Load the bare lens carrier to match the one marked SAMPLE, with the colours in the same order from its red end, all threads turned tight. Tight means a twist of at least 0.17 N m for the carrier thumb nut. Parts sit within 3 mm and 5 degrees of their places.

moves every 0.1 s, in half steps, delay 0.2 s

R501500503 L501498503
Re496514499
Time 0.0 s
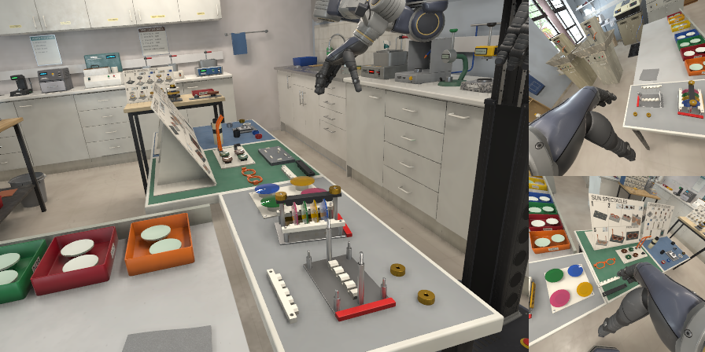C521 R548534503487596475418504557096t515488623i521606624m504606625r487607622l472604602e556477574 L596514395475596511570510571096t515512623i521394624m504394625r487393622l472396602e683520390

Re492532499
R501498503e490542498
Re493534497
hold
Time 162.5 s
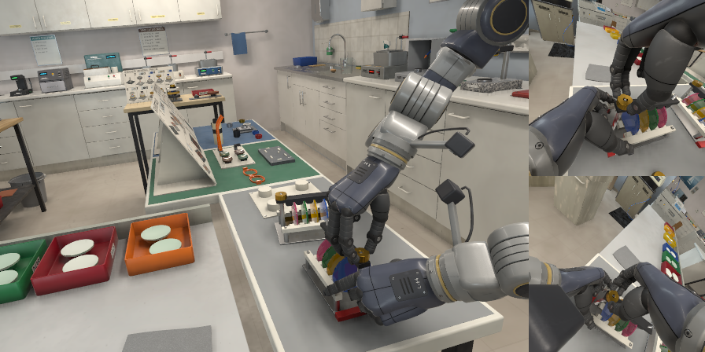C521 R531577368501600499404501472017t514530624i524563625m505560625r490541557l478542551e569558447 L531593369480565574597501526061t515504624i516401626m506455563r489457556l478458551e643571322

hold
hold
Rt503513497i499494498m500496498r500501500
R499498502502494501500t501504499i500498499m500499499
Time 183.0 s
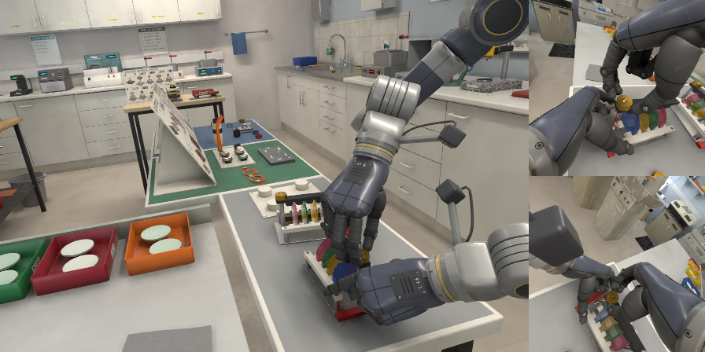C521 R531577368499600500434499425028t514525624i524567625m507568625r490540564l478540557e563550461 L531593369479564574597501526061t515504625i516401626m506455563r489457556l478458551e643571323

hold
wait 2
R501500498t500505500i500494500m500496500r500500501
Ri500491500
R503500499m500496500
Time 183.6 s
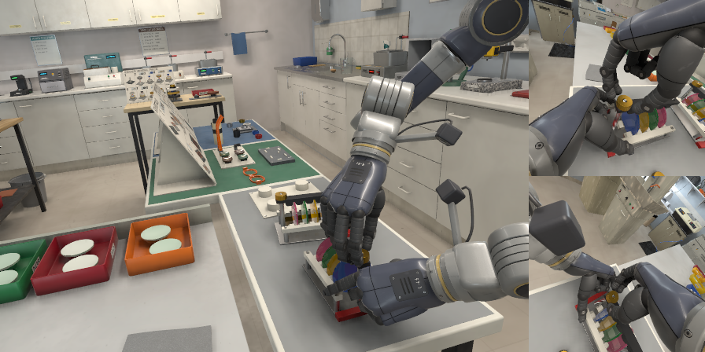C521 R531577368500600499435499424026t515526624i523567625m507567625r490540566l479539559e563550461 L531593369479564574597501526061t515504625i516401626m506455563r489457556l478458551e643571323

Rt501499500i500497501m500496501
Ri500502500m500496501
R502500501t501506498i500498499m500499499
R502500501500502500500t502520495i499491497m499494497r500500498l500500498
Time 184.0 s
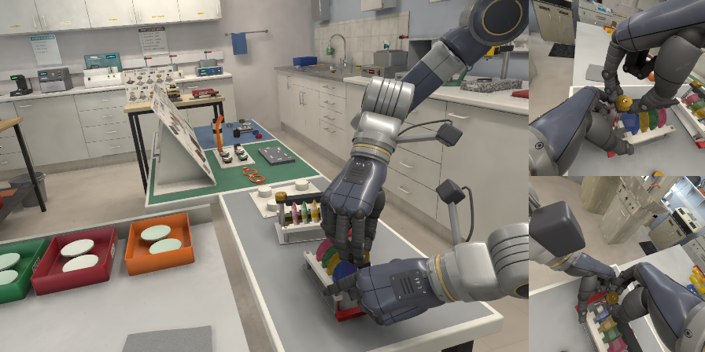C521 R531577368500600499435499424021t515526625i524562626m507562626r490540566l479539559e563550461 L531593369479564574597501526061t515504625i516401626m506455563r489457556l478458551e643571323

Rt502526492i498488496m499491495r500500497
Rt502520494i498491497m499493496l501500497
Rt503522493i498490497m500491496r500500497
Rr500500497l501500498
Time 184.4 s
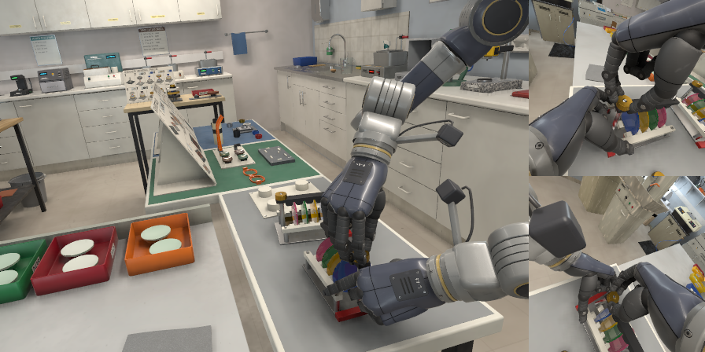C521 R531577368500600499434499425017t514529624i524561625m506562624r491540563l479539557e563551461 L531593369479564574597501526061t515504625i516401626m506455563r489457556l478458551e643571323

Rt504525491i498488496m500490496l500500498
R500500500500502500500t505530488i498486494m499488494r500500497l500500498
R500498500500514500500t505531487i497485494m499487494l500500498
R500498500500528500500r499500497l500501498
R500498500500534500500l500501498
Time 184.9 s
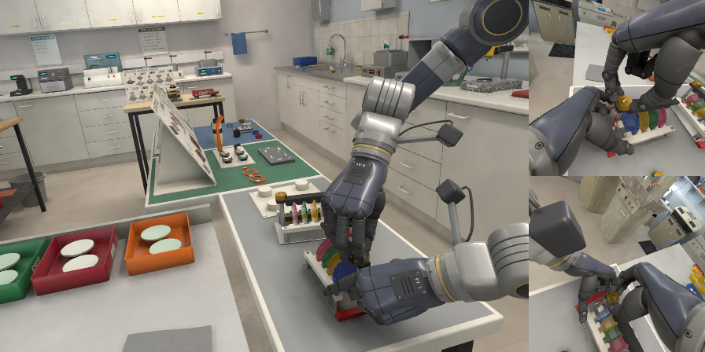C521 R531577368500600499434499425017t514529624i524560625m506561624r491540561l479540555e563551461 L531593369479564574597501526061t515504625i516401626m506455563r489457556l478458551e643571323

R500498500500536500500e496504477
R499498502500538500500t508529489i498486495m499488495r500501498l500501499
R499498502502536501500t509528490i498487495l500501499
R499498502502522501500
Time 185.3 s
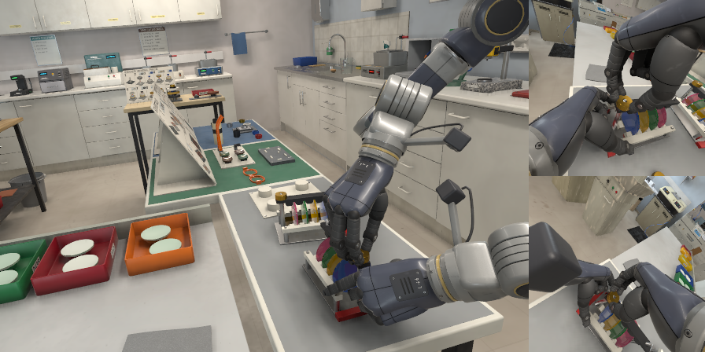C521 R531577368500600499418500442016t511530624i523560625m506561624r490540558l479541552e564552457 L531593369479564574597501526061t515504625i516401626m506455563r489457556l478458551e643571323

Rt509525491i497489496m500489495r500502499
hold
Rt509524491
R499500504500504500500i498489496m499490495
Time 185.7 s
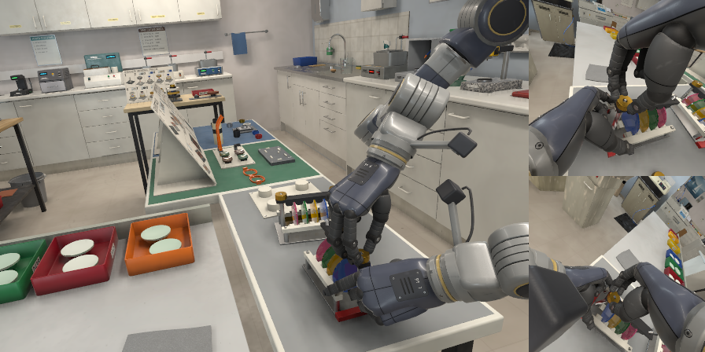C521 R531577368500600500410500456016t511530624i524560625m506562625r490541556l478541551e564553453 L531593369479564574597501526061t515504625i516401626m506455563r489457556l478458551e643571323

R499500504500516500500
R499498504500530500500
R499498504500536500500t509525491m500490496
R499500504502536501500
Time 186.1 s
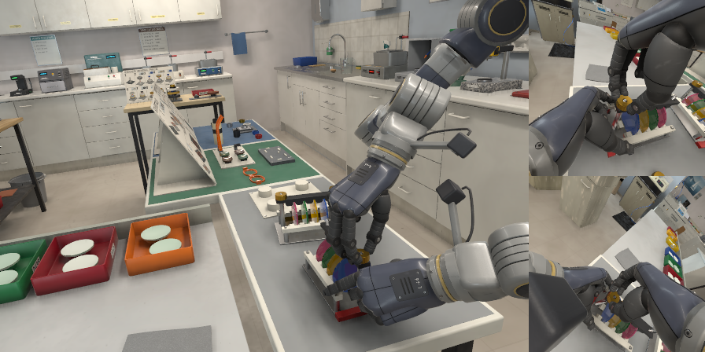C521 R531577368500600499408500461016t512530624i524560625m506562624r490543556l478542551e564553452 L531593369479564574597501526061t515504625i516401626m506455563r489457556l478458551e643571323

R499500504502524501500
hold
hold
R498500506500518500500e493494489
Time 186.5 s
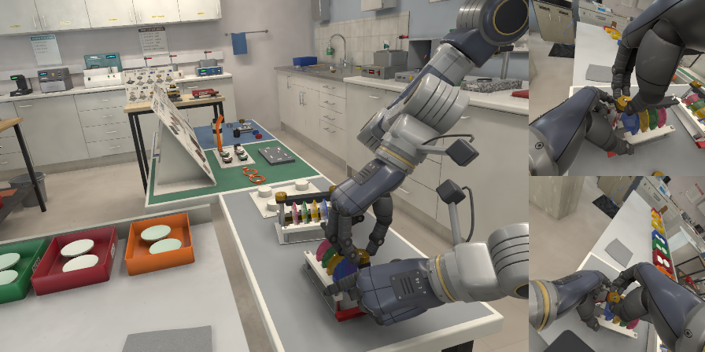C521 R531577368500600500402500483016t512530624i524560625m506562625r490543556l478542551e563554446 L531593369479564574597501526061t515504625i516401626m506455563r489457556l478458551e643571323

R500500506500532500500t510525491i498488495m499489495
R500498506502524501500
hold
hold
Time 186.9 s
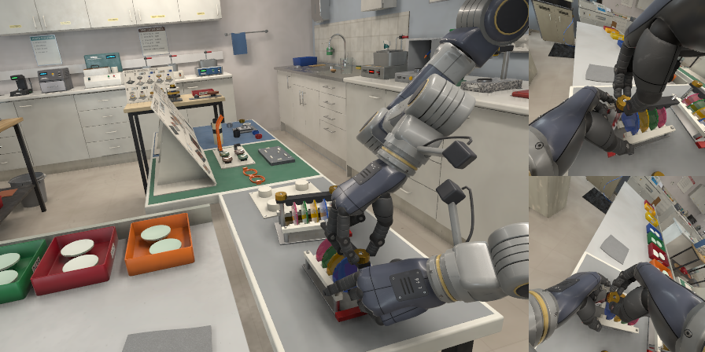C521 R531577368500600499400500496016t512530624i524559625m506562625r490543556l478542551e563553443 L531593369479564574597501526061t515504625i516401626m506455563r489457556l478458551e643571323

R500500506500518500500t511525490
R500500506500532500500
R500498504500524500500
Rt512526490i496486494
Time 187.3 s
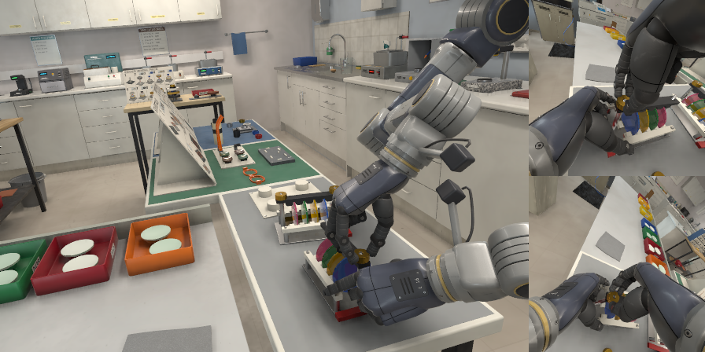C521 R531577368500600500400500506015t512530624i525560625m505561624r490543556l478542551e563553440 L531593369479564574597501526061t515504625i516401626m506455563r489457556l478458551e643571323

hold
hold
R500498506500518500500
R500498506500532500500
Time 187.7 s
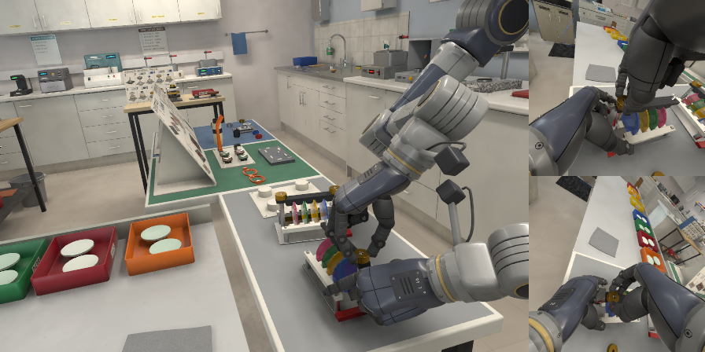C521 R531577368500600499401500512015t512531623i525560625m505561624r490543556l478542551e563553439 L531593369479564574597501526061t515504625i516401626m506455563r489457556l478458551e643571323

R500500504502524501500t513526490i496484494
R499498502500510500500 Lt501467501
Rm501493497
hold
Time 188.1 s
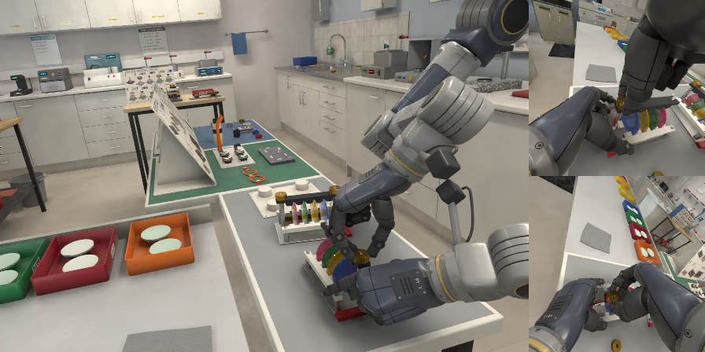C521 R531577369500600500403500526015t512531623i525561625m505559623r490543556l478542551e563553435 L531593369479564574597501526061t515504625i516401626m506455563r489457556l478458551e643571323

Rt510520493i497487495m500495498
R499498497t503507498i498496498m499498499
R500498496500500500500t500499500i500501500m499501500
Rt500498500i500503500m499502500
R501498498500498500500t501498500i501504500m500503500
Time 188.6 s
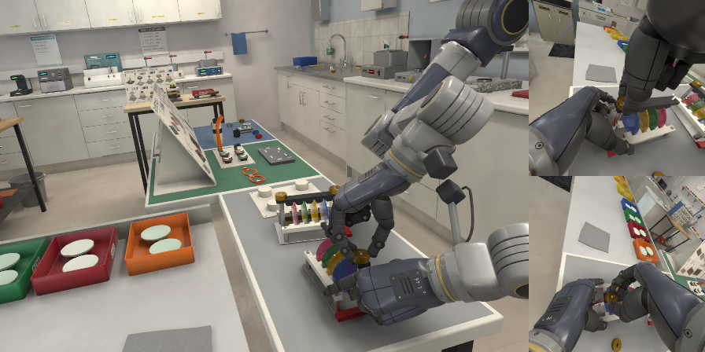C521 R531577369500600500404500527015t512529624i525561625m506559623r490543556l478542551e563553435 L531593369480564574597501526061t515504625i516401626m506455563r489457556l478458551e643571322

Rt502497500i500505500m500504500
R502500501500492500500t503495500i499506500m501508501r500500503l500499501
R502500501500458500500t504496500r500499504l500498505e497500542
R502500501500420500500t502498500i499503500m501505501r500498507l500499504
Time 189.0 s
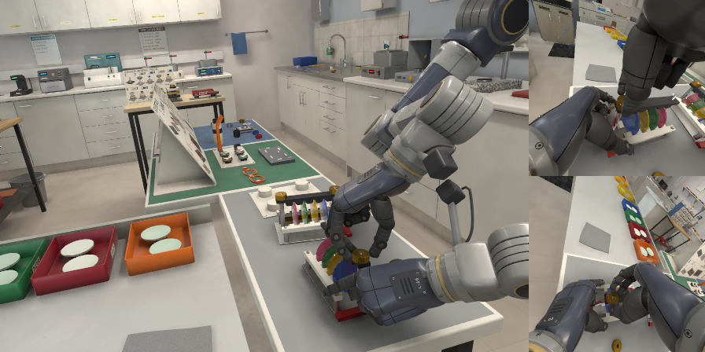C521 R531577368500600500403500526024t512525624i525566625m505563624r490543556l478542551e563552435 L531593369480564574597501526061t515504625i516401626m506455563r489457556l478458551e643571322

R504498501500404500500t501500501i499502501r500499504l500499503
R504498501500402500500m500502501r500500503l501500502e506498586
R503500499498402499500r500500502
R503498499497410501500t500501500l500500502
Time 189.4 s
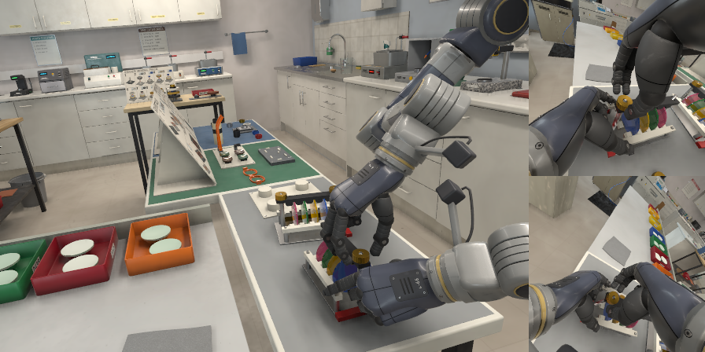C521 R531577368500600500403500476032t515522624i524570625m506569625r490541562l478540555e563553448 L531593369480564574597501526061t515505625i516401626m506455563r489457556l478458551e643571322

R502496501497444501500r500500502l500500502e494484538
Rr500500502
Rl500500501
Rr500499501l500500501
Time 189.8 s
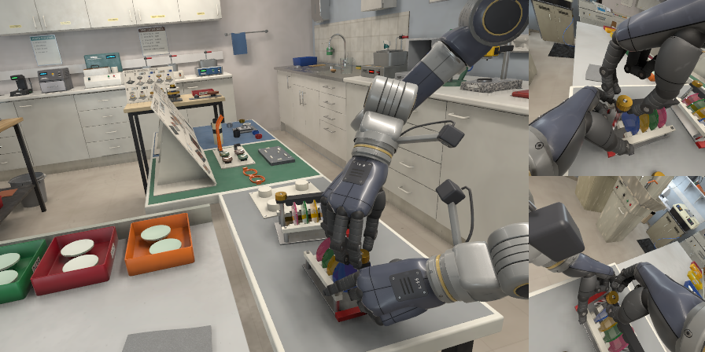C521 R531577368500600500435500424033t515523625i524571626m506570625r490541565l478540558e563550461 L531593369480564574597501526061t515505625i516401626m506455563r489457556l478458551e643571322

Rt500505500i500495500m500495500
Rt500509500i500491500m500491500
R503500499t501509498i500495499m500496499r500500499l501500500
Rt502519494i499491497m500492496r500500497l501500498
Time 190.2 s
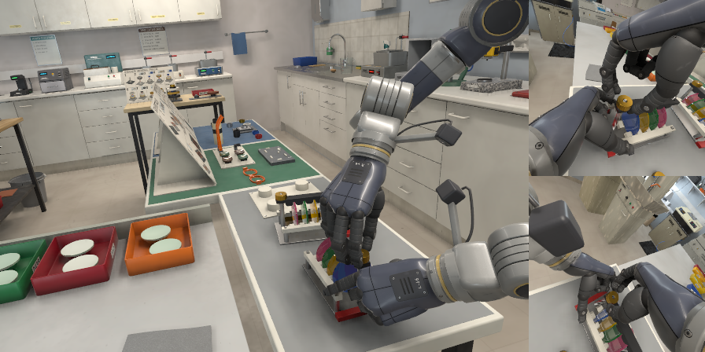C521 R531577368500600500435500424028t515526625i524568626m506568626r490540566l478540559e563550461 L531593369480564574597501526061t515505625i516401626m506455563r489457556l478458551e643571322

Rt503529488i498488495m500489494
Rt503530488i498488496m500489495r500500497l501500497
Rt503530488i498487496m500489496r500500497
Rr500500497l500500498
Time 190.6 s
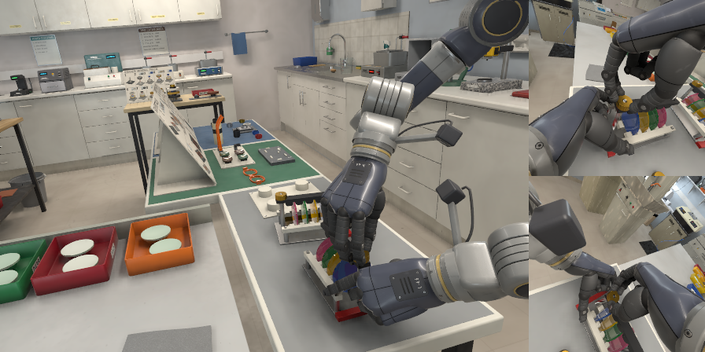C521 R531577368500600500435500424017t515530624i523562624m506562623r490540564l479540557e563550461 L531593369480565574597501526061t515504625i516401626m506455563r489457556l478458551e643571322

Rr500500497l500500498
Rm499489495r500500497l500500498
hold
Rr500501498l500501498
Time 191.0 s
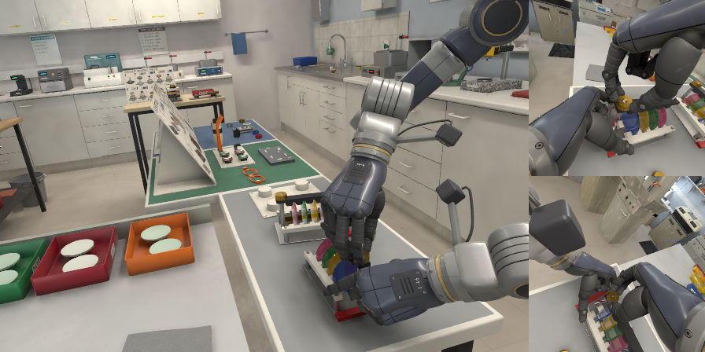C521 R531577368500600500435500424017t515530624i523562625m506562624r491540559l479540554e563550461 L531593369480564574597501526061t515504625i516401626m506455563r489457556l478458551e643571322

hold
R501498498500502500500
Rr499501499l500501499
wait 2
R499498497499514502500r500501499l500501499
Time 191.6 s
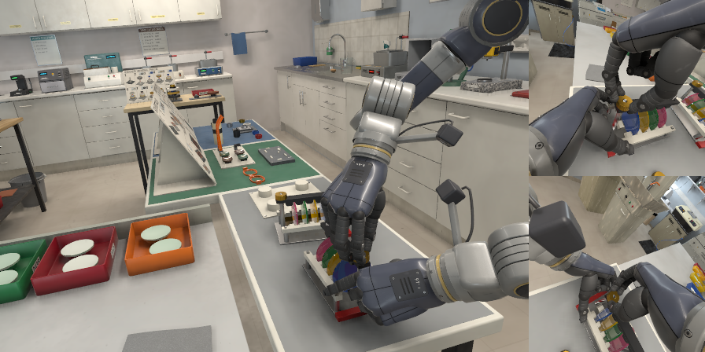C521 R531577368500600500434500425017t515530624i523562625m506562624r490541557l478541552e563550461 L531593369480564574597501526061t515504625i516401626m506455563r489457556l478458551e643571322

R499498497499528502500
R498498499500534500500
R498498499500536500500
R498498499500536500500
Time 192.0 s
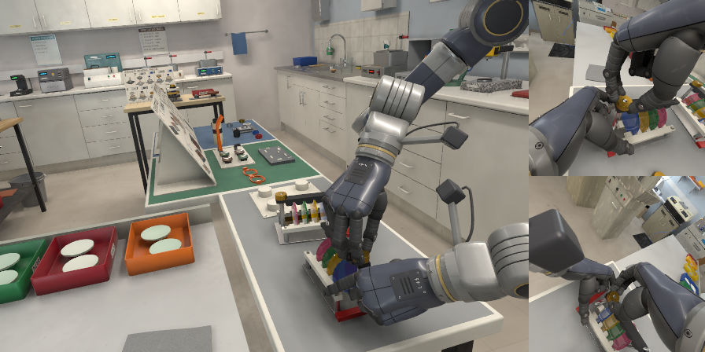C521 R531577368500600500424500435016t513530624i523561625m506562624r490542556l478542551e564551459 L531593369480564574597501526061t515504625i516401626m506455563r489457556l478458551e643571322

R497498501499534502500t509530488r500501499
R497498501501522503500
R497498501502510501500
Rt512530488i498490496
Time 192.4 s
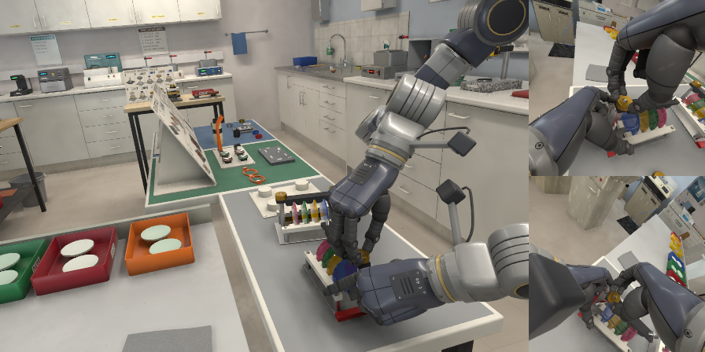C521 R531577367500600499411500455015t509531623i523560624m506563624r490542556l478542551e564553454 L531593369480564574597501526061t515504625i516401626m506455563r489457556l478458551e643571322

hold
R497498503499504502500t513529488
R497498503499516502500e495496490
R497498503500532500500t514529488
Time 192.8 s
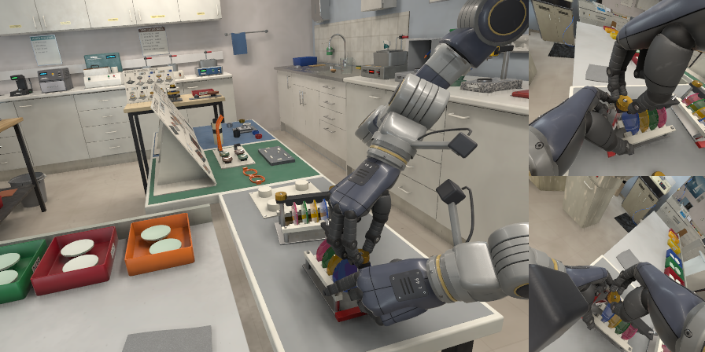C521 R531577367500600500410500457015t509531623i524560624m506563624r490543556l478542551e564553453 L531593369480564574597501526061t515504625i516401626m506455563r489457556l478458551e643571322

R497498503500538500500
R499498502500536500500t516530488m499487495
R499498502502524501500
Ri497487495m500491496
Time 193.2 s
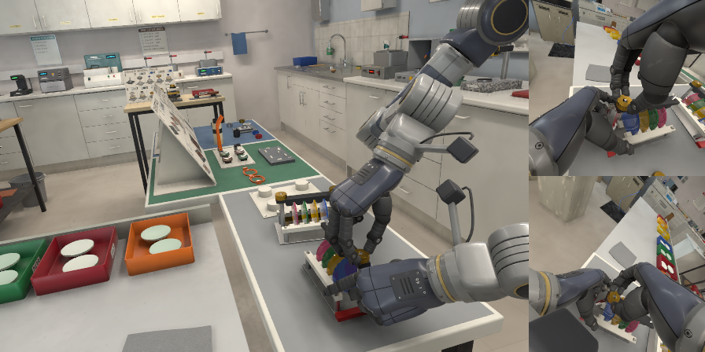C521 R531577368500600500403500477015t509532623i524561624m506561624r490543556l478542551e564553449 L531593369480564574597501526061t515504625i516401626m506455563r489457556l478458551e643571322

hold
Rt516528488m500492496
R499498497499504502500
R500498496499518502500t517527488
R500498496500530500500
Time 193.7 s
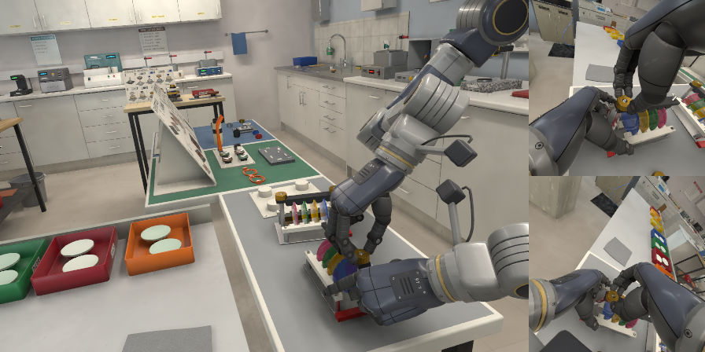C521 R531577368500600500401500483014t510532623i524562625m506560623r490543556l478542551e563553446 L531593369480565574597501526061t515504625i516401626m506455563r489457556l478458551e643571322

R500498496500522500500
Rt517528487i497485494m500493497 Lt503467500
Ri498484494m500498500
hold
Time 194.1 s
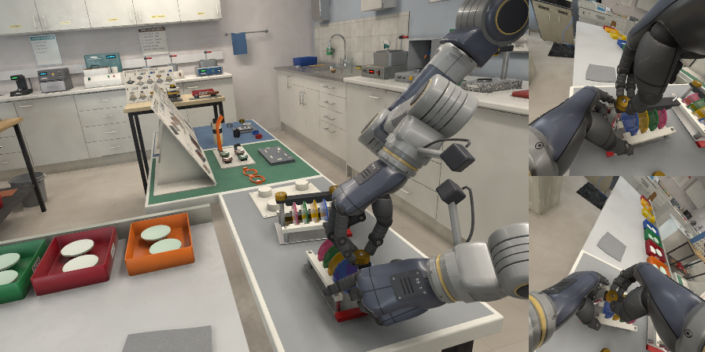C521 R531577369500600501400500497012t512533623i523563625m505556622r490543556l478542551e563553442 L531593368480565574597501525061t514504625i516401626m506455563r489457556l478458551e643570322

Rt512521493i498487496m500499500
R499496491t504507499i498496499
R500496489t500499500i499501500m500501500
Rt500499500i500502500m500502500 Lt505467501
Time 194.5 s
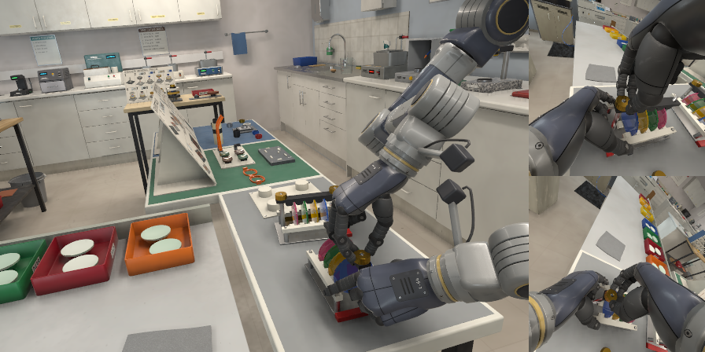C521 R531577369500600501400500498012t512532623i523563625m505556622r490543556l478542551e563553442 L531593368480565574597501525061t514504624i516401626m506455563r489457556l478458551e643570321

R501498492497498501500t502498500i500504500m500504500
Rt503497500i500505500m500504500
R502498494498494499500t505495500m501510501r500498504l501498503e493494506
R503498499500468500500t505495500i501502500m501511502r500499503l501497504e496496528
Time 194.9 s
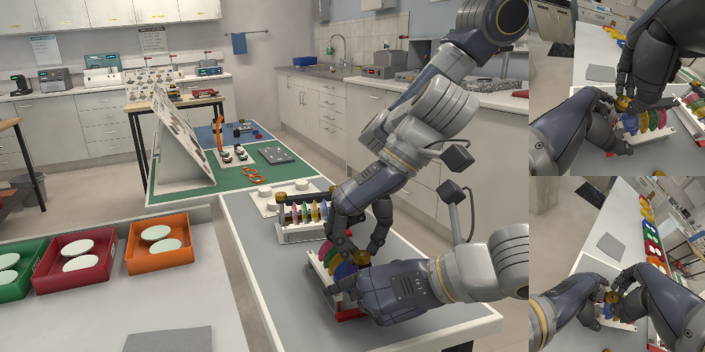C521 R531577368500600500400500497020t510528624i523566625m505559622r490543556l478542551e563553442 L531593368480565574597501525061t514504624i516402626m506455563r489457556l478458551e643570321

R501498503500442500500i501501501m501510503r500498507l500499504
R501498503500430500500t501499501m501504502r500499504l500499502
R501498503499428502500i500501500m500500501l500500502e503492559
R502498501497428501500r500500502
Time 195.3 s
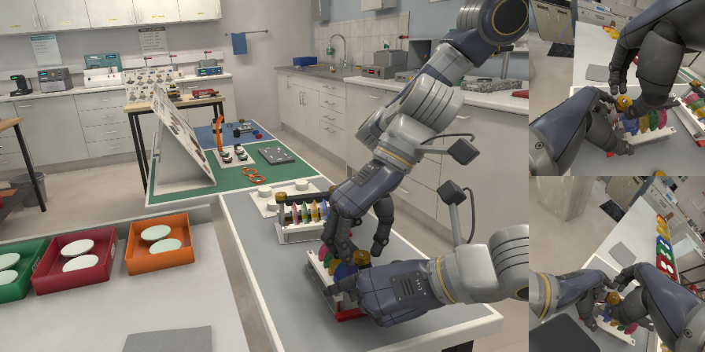C521 R531577367501600500405501467033t515523624i524570626m506571625r490541561l478540555e563553448 L531593368480564574597501525061t515504625i516402626m506455563r489457556l478458551e643571321

R502498501498434499500r500500502l500500502
R502498501498460499500r500500502
R501498503r500500502l500500502 Lt505467500
R501498503500498500500r500500502
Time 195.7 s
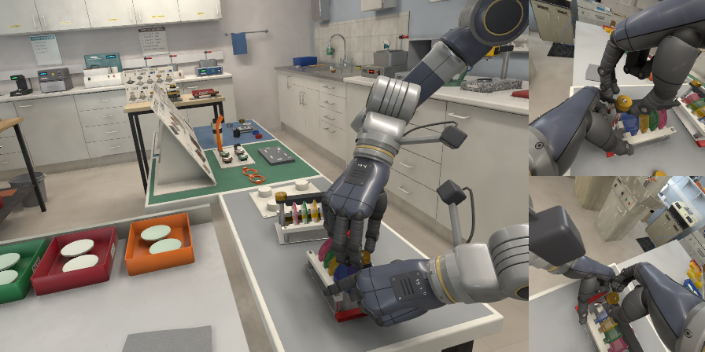C521 R531577367500600500434500425032t515523625i524570625m506570625r490540564l478540557e563550460 L531593368480565574597501525061t515505624i516402626m506455563r489457556l478458551e643570321

hold
Rl501500501
Rt500505500i500496500m500496500l501499501
R504502501t500511500i500489500m500489500
Rt500509498i500497499m500496499r500500499 Lt506467501
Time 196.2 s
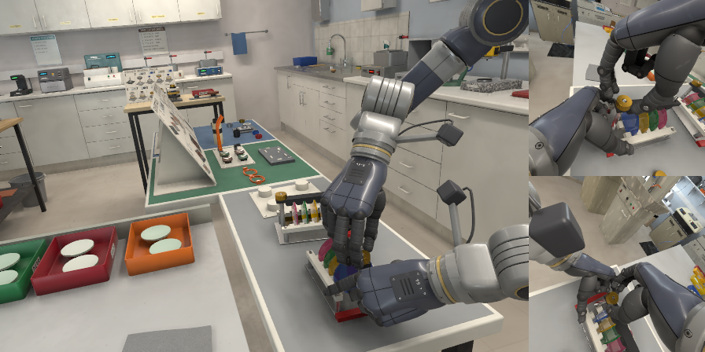C521 R531576367500600500435500424031t515524625i524570625m506570625r490540566l479540559e563550460 L531593368480565574597501525061t515504624i516402626m506455563r489457556l478458551e643570321

Rt502518494i499494498m500494497r500500497l500500498
Rt503528488i498492496m500491494
Rt503529488i498489497m500489495r500500497l501500497
Rt503529488i499488496m499488495r500500497l501501497
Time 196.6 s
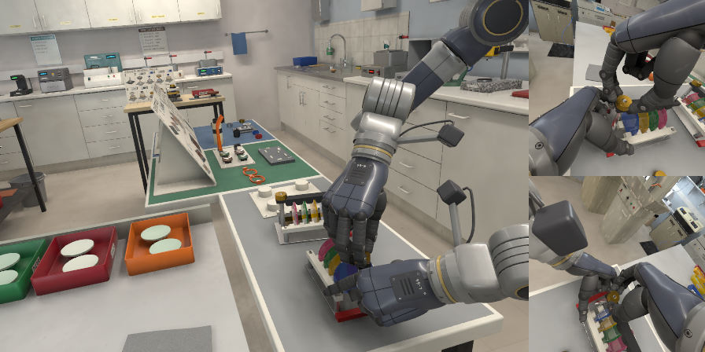C521 R531577367500600500435500424018t515530624i523563624m506563624r490540564l479539558e563551460 L531593368480565574597501525061t515504624i516402626m506455563r489457556l478458551e643570321

hold
Rr500500497l500500498
Rr500500497l500500498
R498498499499502502500l500500498
Rr500501497l500501498
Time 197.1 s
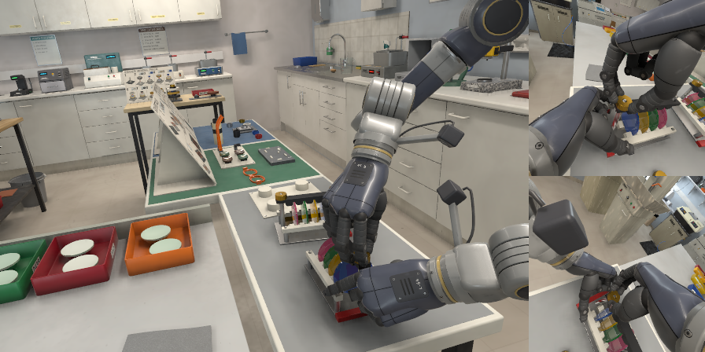C521 R531577367500600500435500424016t516531624i524562624m505562623r491540560l479540555e563551460 L531593368480565574597501525061t515504625i516402626m506455563r489457556l478458551e643570321

hold
hold
R498498499500502500500t502529488r499501499l500501499
hold
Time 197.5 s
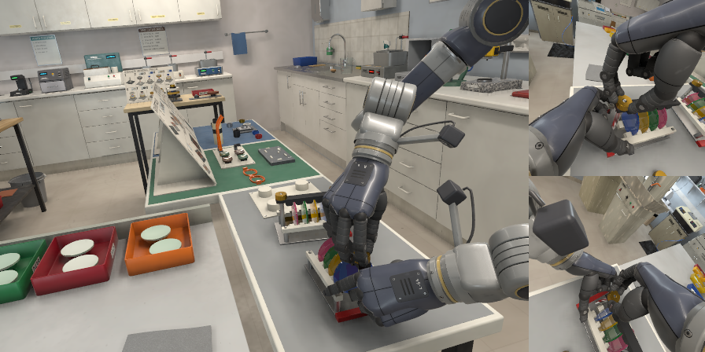C521 R531577367500600500434500424016t516531624i524562624m505562623r491541557l479541552e563551460 L531593368480565574597501525061t516504625i516402626m506455563r489457556l478458551e643570321

hold
R498496499499514502500r500502499
R496496499499528502500e497502486
R496498499499534502500
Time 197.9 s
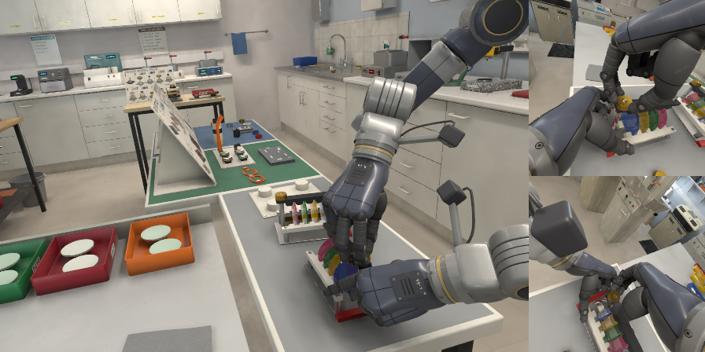C521 R532577367500600500431500428016t515531624i524562624m505563624r490542556l478542551e564551459 L531593368480565574597501525061t516504625i516402626m506455563r489457556l478458551e643570321

R498498499499536502500
R498498499500536500500
R496498500500534500500t507528488
R496496500499522502500
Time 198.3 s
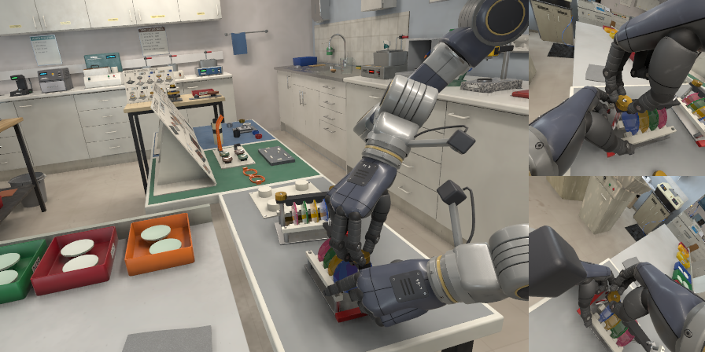C521 R532577367501600500415500448015t510532623i524561624m505563624r490543556l478542551e564553454 L531593368480565574597501525061t516504625i516401626m506455563r489457556l478458551e643570321

R497496503499510502500t511528488i497491497
R497498503
hold
R497498503501504503500
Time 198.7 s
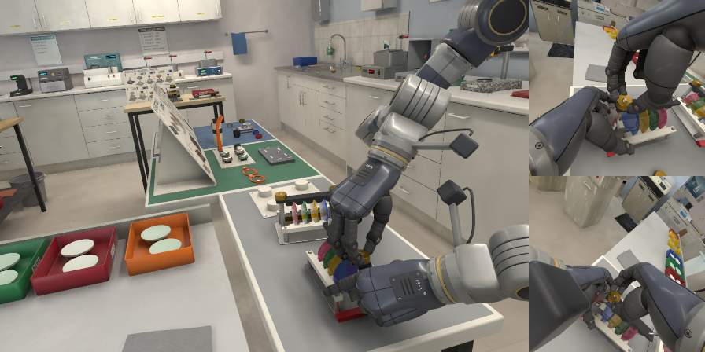C521 R532577367500600499410500456015t509532623i523560624m505563624r490543556l478542551e564553452 L531593368480565574597501525061t516504625i516401626m506455563r489457556l478458551e643570321

R497498503502516501500t513529488i498490496
R497498503500530500500
R496496505499538502500e492496471
R496498505499538502500
R497498503500524500500t515529488
